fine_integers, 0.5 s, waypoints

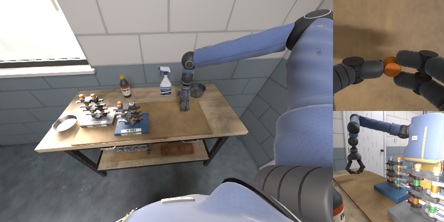R 698 -308 61, 0 1 -100, -99 17 0, 12, tips 0 -17 157, 15 18 160, -15 18 160. Base. Head -15 45. Camera 135 -29 656, 67 -18 -72, -26 -97 0
69837,-30754,6069,-20215,23928,168,1241,0,-1686,15682,1517,1827,15968,-1517,1783,15991,0,0,0,-2638,7921

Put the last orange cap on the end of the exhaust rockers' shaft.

68375,-15655,16490,-20242,23955,197,0,0,-785,15291,1517,824,15477,-1517,783,15500,-1,1,-4,-2632,7922
